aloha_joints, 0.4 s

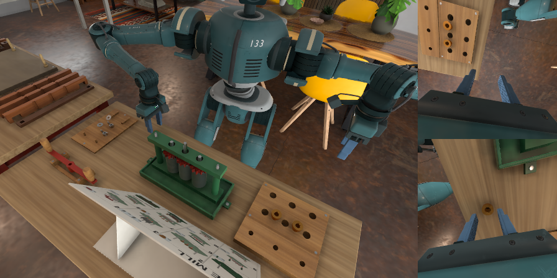R joints 81 69 -95 136 -102 83 -13, 306 -243 859, 0 1 -100, 99 -16 0, 44. L joints 94 90 -72 124 103 -108 -63, 310 387 1028, 1 0 -100, -99 16 -1, 51. Torso joints 357. Base. Camera 846 181 1475, -66 -24 -72, -38 92 5
[1.638, 1.572, -1.252, 2.170, 1.790, -1.881, -1.103, 0.46, 1.407, 1.210, -1.661, 2.381, -1.788, 1.440, -0.226, 0.40, 0.357, 0.000, 0.000, 0.000]

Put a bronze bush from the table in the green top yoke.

[1.638, 1.572, -1.252, 2.170, 1.790, -1.881, -1.103, 0.46, 1.346, 1.193, -1.694, 2.351, -1.866, 1.391, -0.224, 0.40, 0.357, 0.000, 0.000, 0.000]
